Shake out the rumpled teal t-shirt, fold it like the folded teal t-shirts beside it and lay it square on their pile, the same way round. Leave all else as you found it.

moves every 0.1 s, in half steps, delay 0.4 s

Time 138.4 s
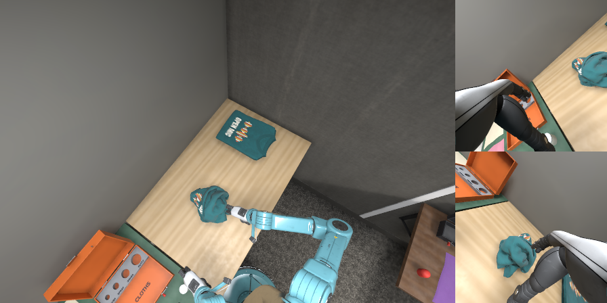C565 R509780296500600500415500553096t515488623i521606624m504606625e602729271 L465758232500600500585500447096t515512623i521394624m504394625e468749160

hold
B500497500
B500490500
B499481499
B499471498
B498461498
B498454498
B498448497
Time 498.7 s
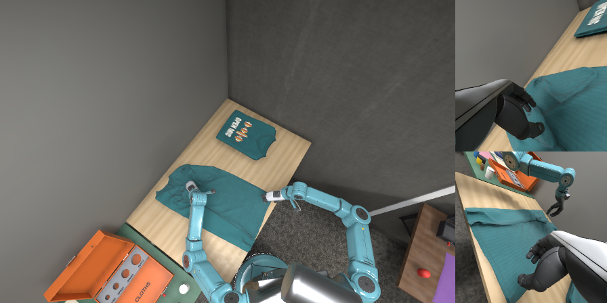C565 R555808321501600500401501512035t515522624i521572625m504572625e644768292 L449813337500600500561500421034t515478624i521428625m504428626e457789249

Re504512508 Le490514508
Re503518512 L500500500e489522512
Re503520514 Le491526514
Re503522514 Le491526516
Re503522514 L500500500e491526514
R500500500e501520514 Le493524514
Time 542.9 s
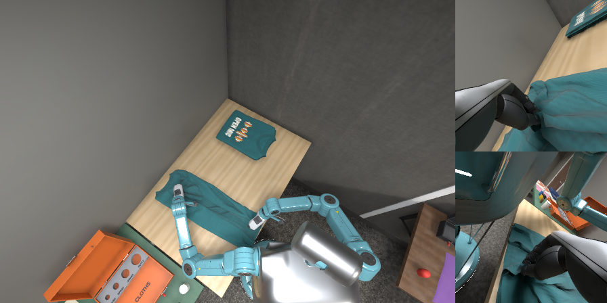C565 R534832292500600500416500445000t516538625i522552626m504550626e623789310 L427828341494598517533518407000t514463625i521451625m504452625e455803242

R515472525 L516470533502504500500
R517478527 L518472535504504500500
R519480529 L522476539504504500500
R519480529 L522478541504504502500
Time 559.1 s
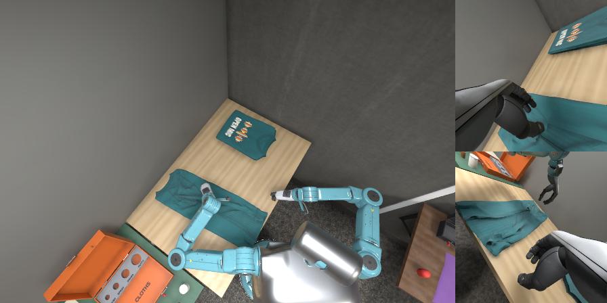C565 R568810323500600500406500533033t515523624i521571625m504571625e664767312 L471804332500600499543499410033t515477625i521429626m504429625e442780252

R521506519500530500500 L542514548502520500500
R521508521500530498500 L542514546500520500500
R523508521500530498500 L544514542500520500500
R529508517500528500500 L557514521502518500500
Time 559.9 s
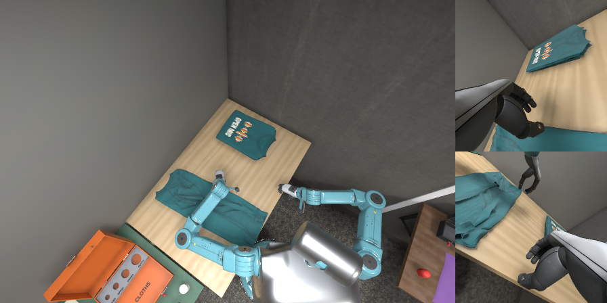C565 R577813332500600499430501571033t515523624i521571625m504571625e668771310 L488810351500600499516499401033t515477625i521429626m504429625e449785273

R537508512500522500500 L583510486500516498500
R537506512500522498500e519496489 L583508486500514498500
R537506512500522498500e519494489 L583510488500514500500
R537506512500522500500 L583510488500514500500
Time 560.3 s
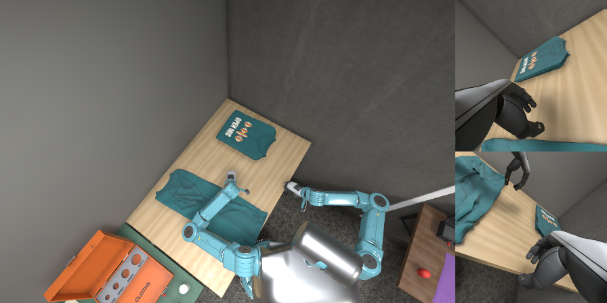C565 R586815335500600500445500584033t515523624i521571625m504571625e673772306 L507813350500600500503500400033t515477625i521429626m504429625e458793281

R535508512500522500500 L583510486500514500500
R535506512500522500500 L583510486500516500500
R537506512500520500500 L583510488500516500500
R537506512500520500500 L583510488500514498500
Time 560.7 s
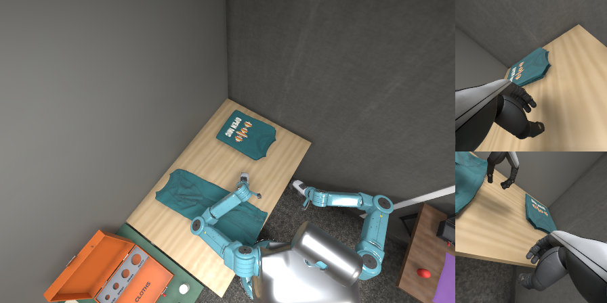C565 R593816337500600500458500591033t515523624i521571625m504571625e676772304 L522815347500600500493500400033t515477625i521429626m504429625e465798287

R535506512500520500500 L577508488500514498500
R522504507500514498500 L548504492
L516502497
hold
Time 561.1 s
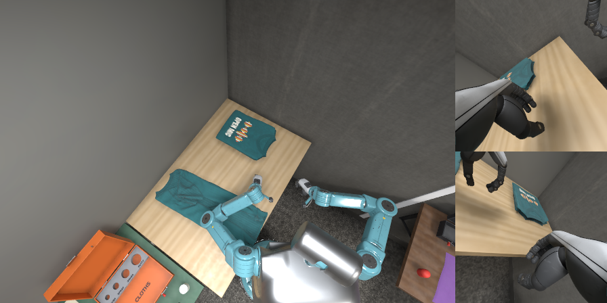C565 R601817339500600500473500596033t515523624i521571625m504571625e680773301 L540817345500600500482500402033t515477625i521429626m504429625e477802294

R498500500
hold
B499499504
B499496512
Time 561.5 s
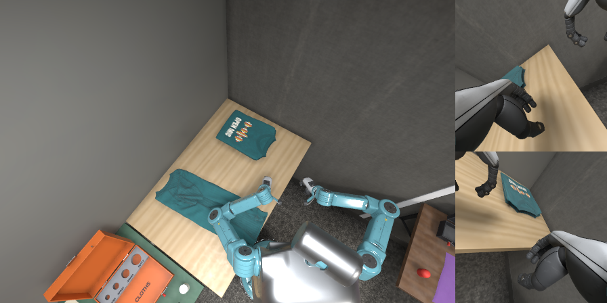C565 R606818341500600500483500599033t515523624i521571625m504571625e682773300 L551818343500600500476500403033t515477625i521429626m504429625e484804297

B498493522
B498490530
B497487538
B496484545
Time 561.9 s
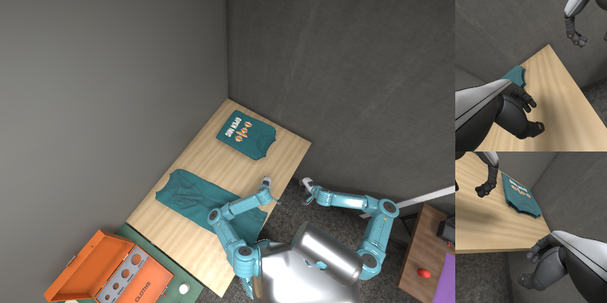C565 R605818341501600500482500598033t515523624i521571625m504571625e682773300 L550818343500600500477500403033t515477625i521429626m504429625e484804296

B496482552
B496480558
B495478564
B495477569
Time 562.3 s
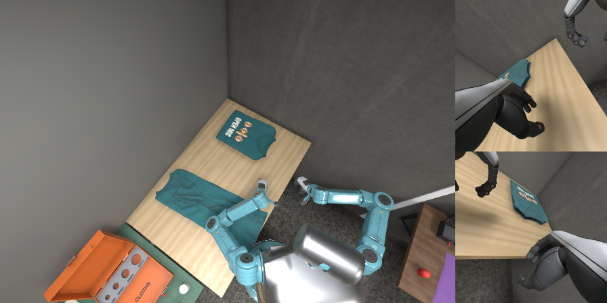C565 R598818343501600500472500596033t515523624i521571625m504571625e678773308 L543818338500600500487500401033t515477625i521429626m504429625e482804287

B495476573
B495474576
B495473578
B494473579
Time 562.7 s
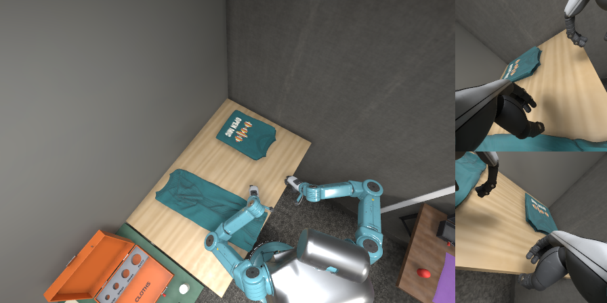C565 R584818343501600500454500589033t515523624i521571625m504571625e671773324 L531818329500600500506500400033t515477625i521429626m504429625e481804267

B494474579
B495474578
B495474576
B495475574
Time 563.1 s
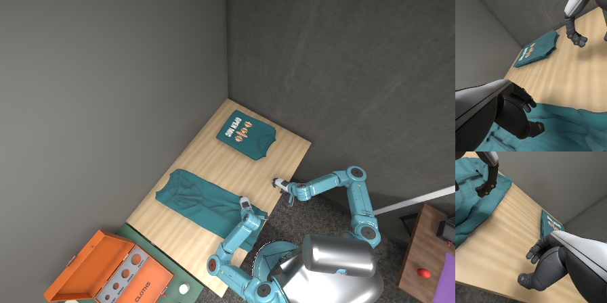C565 R565818339501600500432501573033t515523624i521571625m504571625e651773346 L518818311500600500533500405033t515477625i521429626m504429625e487804236

B495476571
B495477566
B495479560
B496482554
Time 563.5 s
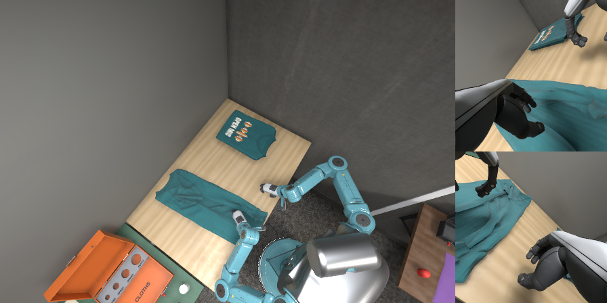C565 R551818333501600500418501557033t515523624i521571625m504571625e636773356 L511818295500600501552500415033t515477625i521429626m504429625e495804218

B497484548
B497486541
B497489533
B498492525
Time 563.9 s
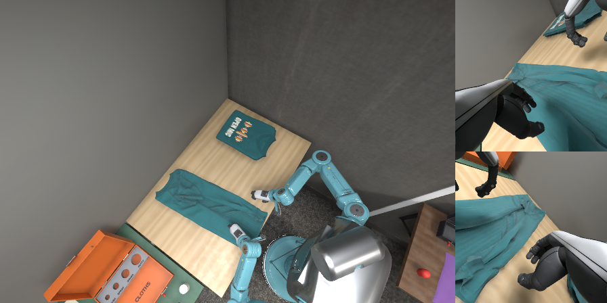C565 R540818324501600500408500540033t515523624i521571625m504571625e618773364 L508818280500600501568500427033t515477625i521429626m504429625e508804200

B499495516
B499498507
hold
hold
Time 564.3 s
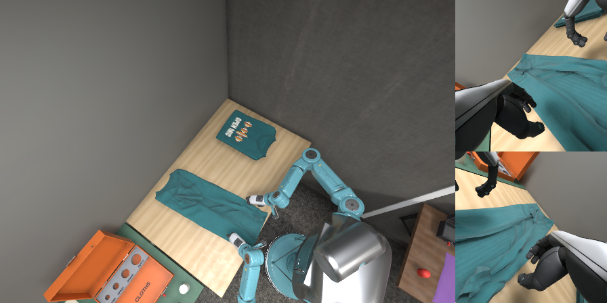C565 R534818318501600500404500528033t515523624i521571625m504571625e605773368 L508818270500600501576500435033t515477625i521429626m504429625e518804190

hold
R512514493 L514514497500502500500
R527526483500498500500 L528526493
R533532478 L536532494500502500500
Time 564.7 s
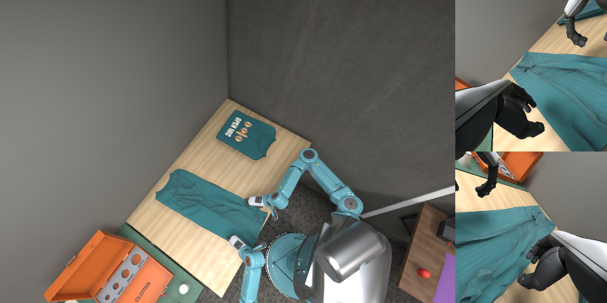C565 R533818317500600500404500526033t515523624i521571625m504571625e602773368 L507818268500600500578500437033t515477625i521429626m504429625e521804188

R533532478 L536534494500504500500
R531532479 L534534494500504500500
R531532479500498500500 L532532493500504500500
R531532477 L534532494
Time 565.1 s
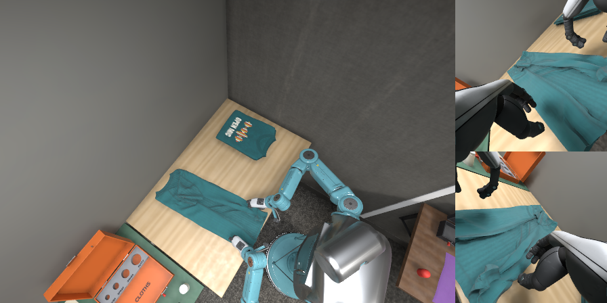C565 R536822315500600500403500526033t515523624i521571625m504571625e603775368 L511822267500600501577500436033t515477625i521429626m504429625e522806186

R529532481 L532532493498504500500
R519530487500498500500 L520530495
R508528496 L508526498
R500524500e504506500 L500524500
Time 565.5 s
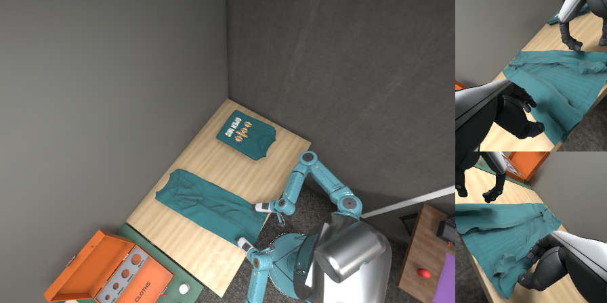C565 R543829310500600500403500525033t515523624i521571625m504571625e605780367 L519829266500600501575500434033t515477625i521429626m504429625e527810183

R500524500e502504498 L500524500
R498524500e504508498 L500526500
R500524500e504510498 L500522500
L500514500
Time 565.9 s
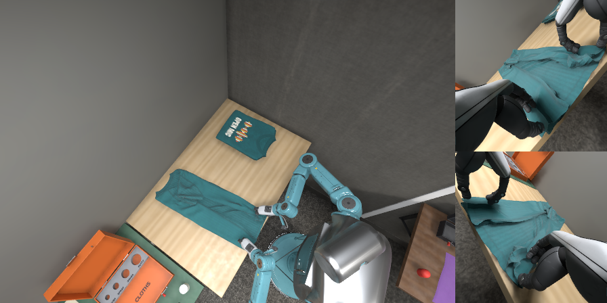C565 R547836308500600500403500524033t515523624i521571625m504571625e607784366 L522835265500600500574500433033t515477625i521429626m504429625e530812180

R502506500
Lm500499500
Li500499500
Lm500499501
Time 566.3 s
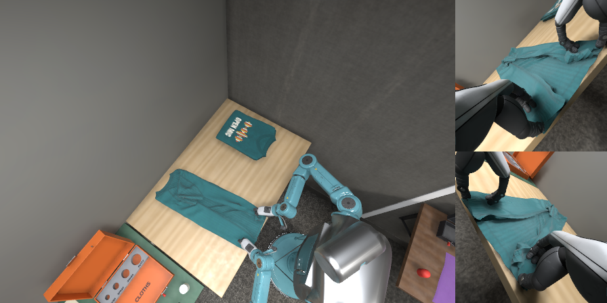C565 R546839308500600500403500524033t515523624i521570625m504571625e608786365 L522840265500600500574500433033t515477625i521430625m504430625e532813179

Rt500503500i500498500m500497500 Lt501495500i500503500m500502501
Rt500505500i500496500m500495500 Lt500493499i500504500m500504500
Rt500505500m500495500 Li500504500m500505500
Rt500505500i500496500m500495500 Lt500494500i500505500m500505500
Rt500505500i500496500m500495500 Li500505500m500505500
R500506500t500505500i500496500m500495500 Li500505500m500505500
Rt500506500i500496501m500494500 Lt500495500i500506500m500505500
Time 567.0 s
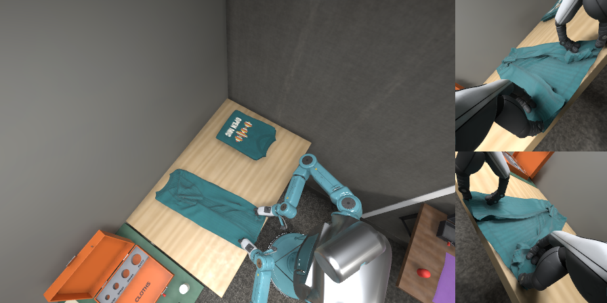C565 R546839308500600500403500524030t515524625i521569625m504569625e608786366 L522840265500600500574500433028t515474625i521431625m504431625e532813179

Rt501506499i500496500m500494499 Lt500494500i500506500m500505500
Rt501507500i500495500m500494500 Lt500494500i500506500m500505500
Rt500507500i500493500m500494500 Lt500494500i500507500m500505500
Rt500506500m500495500 Lt500493499i500507499m500506499
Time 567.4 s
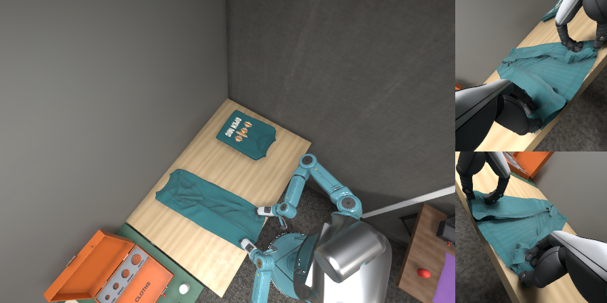C565 R546839308500600500403500524020t515528625i521564625m504563626e608786365 L522839265500600500574500433017t515470625i521437626m504438625e532813179

Rt500508499i500493499m500494499 L500506498t500493499i500508499m500506500
Rt500509499i500492499m500494499 Lt500492500i500508499m500505500
Rt500506499m500494499 Lt500496500i499503499m500505500
Rt500503499i500493499m500494500 Lt500497499m500506500
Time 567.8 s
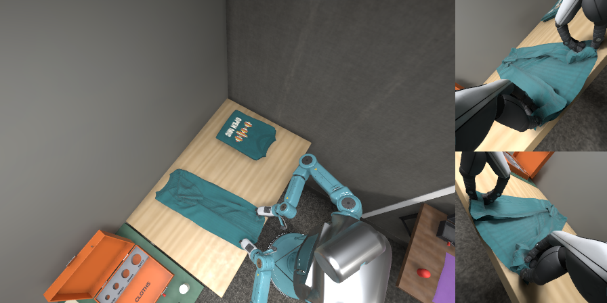C565 R546839308500600500403500524011t515533625i521560626m504557626e608786365 L522839265500600500574501433008t515465625i521442626m504442626e532813179

Rt500507498i500496499m500498499 Lt501486495i499512496m500504498
Rt502524492i499486495m501493496 Lt503470487i498523491m501508495
Rt504539482i497478488m501488492 Lt506457477i497531485m501512492
Rt506547474i497473484m501484491 Lt506455474i496532483m501513492
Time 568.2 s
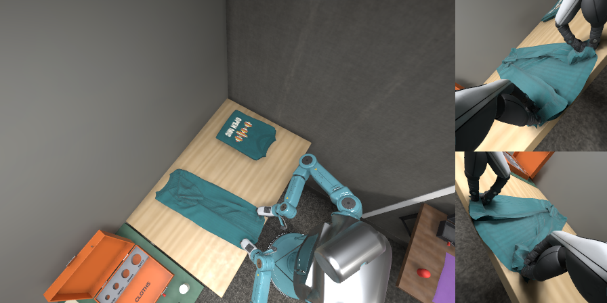C565 R546839308500600500403500524002t515536626i521554626m504553626e608786365 L522839265500600500574501433001t515462626i522445627m504448626e532813179

Rt506546474i496472484
hold
hold
hold
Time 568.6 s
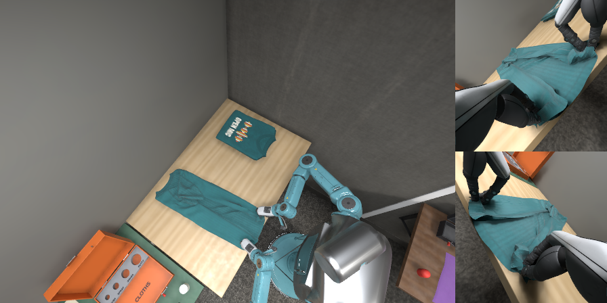C565 R546839308500600500403500524000t515537625i522551626m502552626e608786365 L522839265500600500574500433000t516461626i522447627m507450625e532813179

R498494502 L496492502
R494480504 L492478504
R490470506 L490470506
R492466506 L490466506
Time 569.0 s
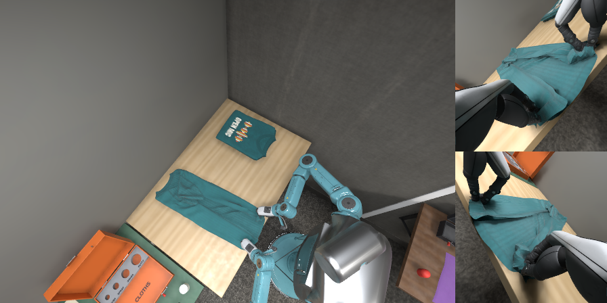C565 R546839308500600500403500524000t515538625i521552626m506553626e608786365 L522839265500600500574500433000t516461626i522447626m506450625e532813179

R492466506 L492466506
R492466506 L492466504
R490466506 L492468504
R492470504 L492470506e483486513
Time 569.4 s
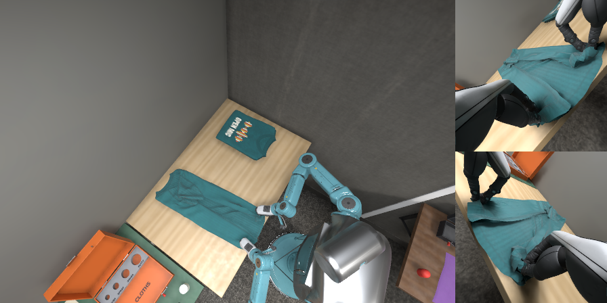C565 R545835309500600500403500524000t515538625i521552626m506553626e607784366 L521835266500600500574500433000t516461626i522447626m506450625e530812181

R494480502 L494480504e488488507
Le494496502
R500500500
hold
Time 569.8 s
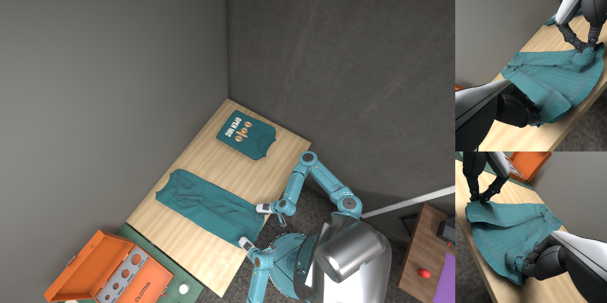C565 R543827310500600500403500524000t515538625i521552626m506553626e605780367 L519827267500600500574500433000t516461625i522447626m506450625e526810185

hold
hold
hold
hold
hold
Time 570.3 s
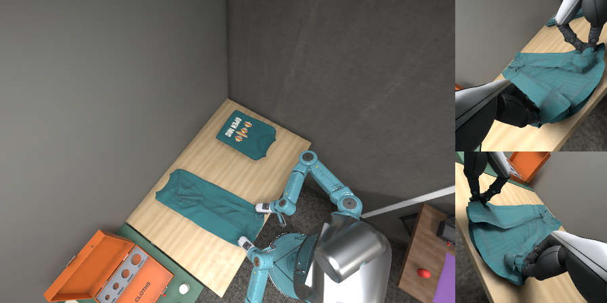C565 R543826310500600500403500524000t515538625i521552626m506553626e605779367 L519826267500600500574500433000t516461625i522447626m506450625e525809185

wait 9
R490486510500500502500 L488486503502500500500
R481472517500500504500 L474474507502500502500
R477468521e500474508 L470468509502500502500
R477470521500500502500e498474506 L470468509502500502500
R477468521502500504500e500478506 L470468509504500502500
R477466521502500504500 L470468509504500504500
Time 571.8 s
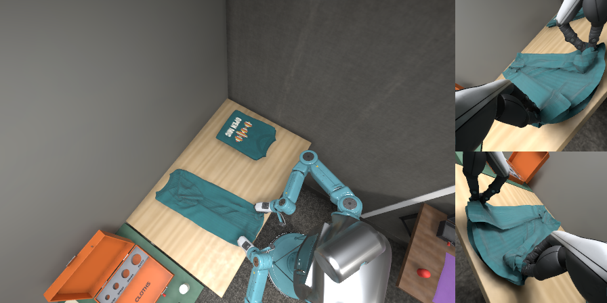C565 R540823312499600500403499524000t515538625i521552626m506553626e605777368 L516823268499600501574501433000t516461625i522447626m506450625e524808186

R477468521500500504500 L470468509
R475470521500500504500 L468468509502500502500
R469474523502500504500 L461472512502500502500
R461476526502500504500 L455478518502500504500
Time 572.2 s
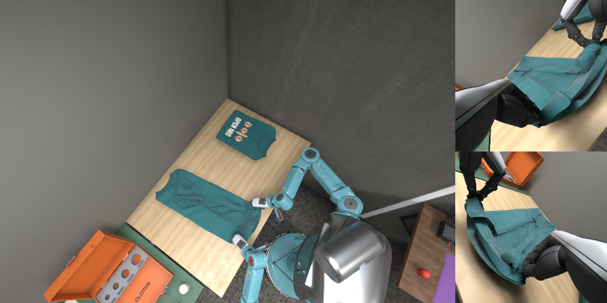C565 R536817316497600501403497524000t515538625i521552626m506553626e605774369 L510817270498600503574503433000t516461625i522447626m506450625e521805188

R457478528 L451480522504500504500
R459480530502500504500 L451480522
R457480530 L453480520504498502500
R457480530500500504500e488484497 L453480520
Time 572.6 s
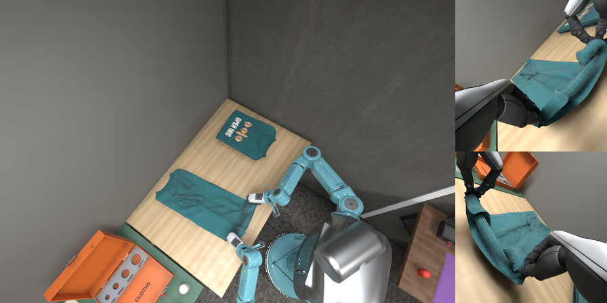C565 R529810321494600502403494524000t515538625i521552626m506553626e604770370 L501810273496600504574506433000t516461625i522447626m506450625e517801191

R457480528500500504500 L451480520502500504500
R457480528502500504500 L451480520502500504500
R457486526502500504500 L453484522504500504500
R455492526 L455492524
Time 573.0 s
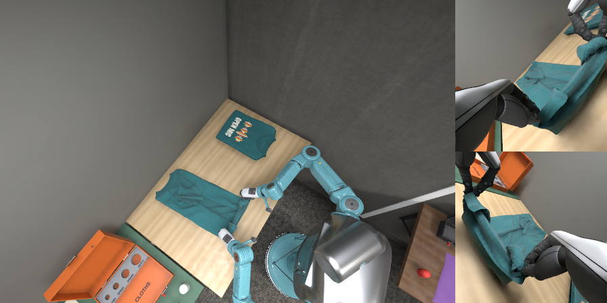C565 R519806327492600502403492524000t515538625i521552626m506553627e602767369 L491806277494600506574508434000t516461625i522447626m506450625e515797195

R455494526 L455494524502500502500
R455494524500500504500 L453494524
R455494524 L453494524502500502500
R455494526502502504500 L455494526
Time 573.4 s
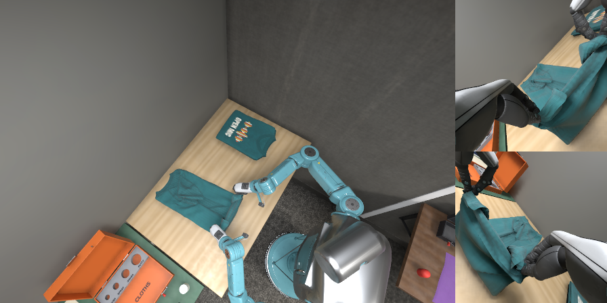C565 R510803333490599503403489524000t515538625i521552626m506553627e599766368 L480803282492599507574511434000t516461625i522447626m506450625e513793199

R455494526e477490487 L455494524502500504500
R459496524502500502500 L459494522
R473496513 L473498513502500502500
hold
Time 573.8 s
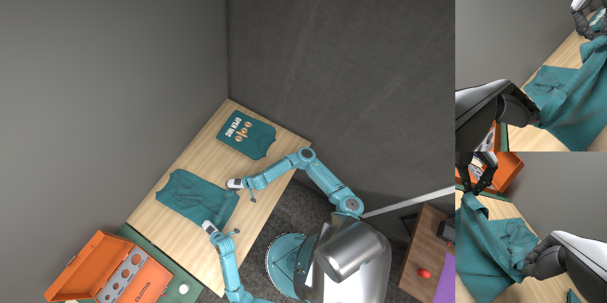C565 R501802338488599503404488524000t515538625i521552626m506553627e595766366 L472802286491599508574512434000t516461625i522447626m506450625e512791203

L500500500
hold
hold
hold
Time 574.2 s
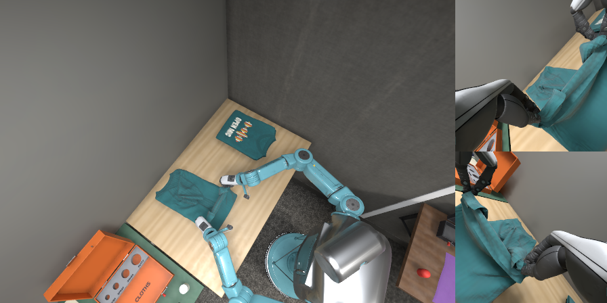C565 R494801342487599503404487524000t515538625i521552626m506553627e591764363 L464801290490599509574513434000t516461625i522447626m506450625e511787208

hold
hold
hold
hold
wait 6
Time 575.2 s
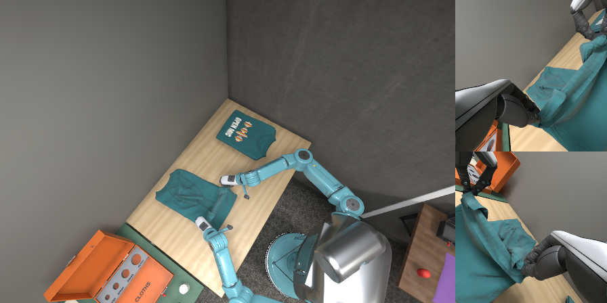C565 R494801341487599504404486524000t515538625i521552626m506553627e591764363 L464801290490599509574514434000t516461625i522447626m506450625e511787208

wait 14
B502500500
B511500500
B525500499
B540500498
B550500498
B554500498
B552500498
B545500499
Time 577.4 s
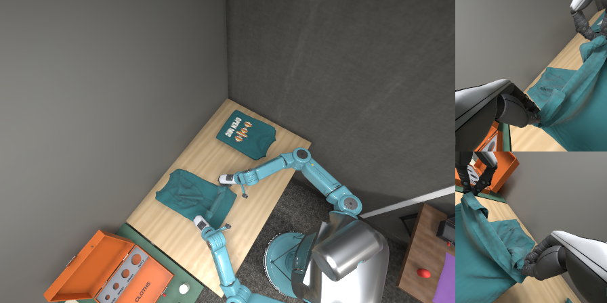C565 R490800344486599504404486524000t515538625i521552626m506553627e586764366 L460801292489599510573514434000t516461625i522447626m506450625e506787210

B534500499
B519500499
hold
R504496498
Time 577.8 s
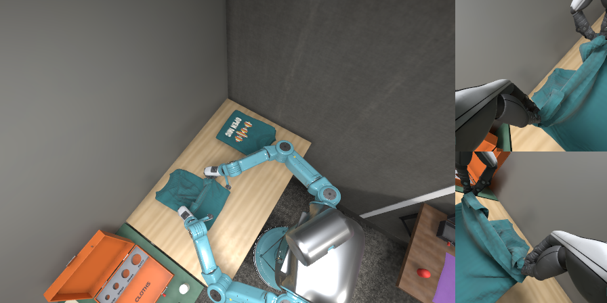C565 R469801356487599504404486525000t515538625i521552626m506553627e567764376 L439801305490599509573514433000t516461625i522447626m506450625e485787222

hold
hold
hold
hold
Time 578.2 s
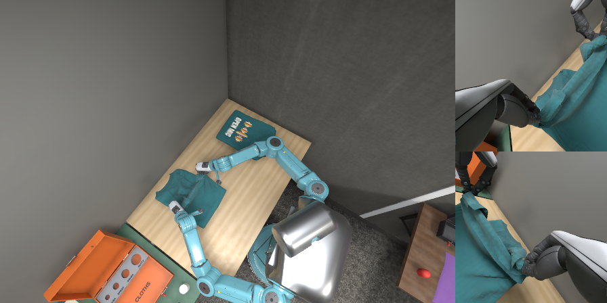C565 R461801360487599504404486525000t515538625i521552626m506553627e558764381 L431801309490599509573514433000t516461625i522447626m506450625e477787226

hold
hold
hold
hold
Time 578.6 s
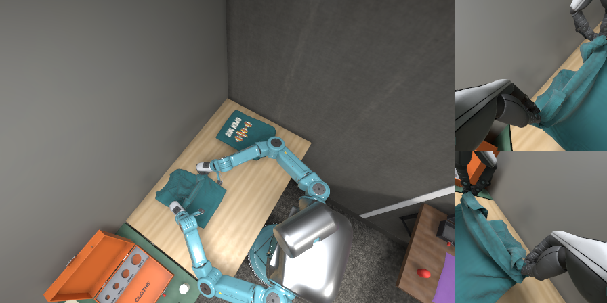C565 R461801360487599504404486525000t515538625i521552626m506553627e558764381 L431801309490599509573514433000t516461625i522447626m506450625e477787226

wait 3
R488512505 L490512506
R474524509 L477524511
R467532511 L471530515
R469530511 L471528515
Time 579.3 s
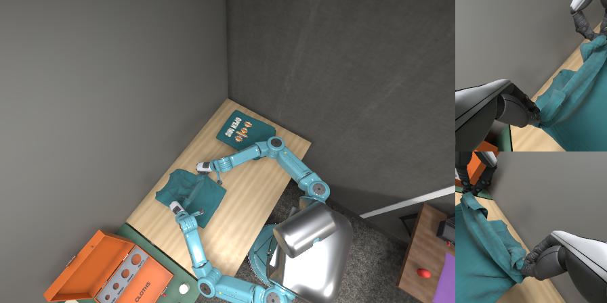C565 R461801360487599504404486525000t515538625i521552626m506553627e558764381 L431801309490599509573514433000t516461625i522447626m506450625e477787226

R471528511 L473528515500498500500
R469528511500498502500 L473528515
R467530511 L473528515
R469530513 L473530513
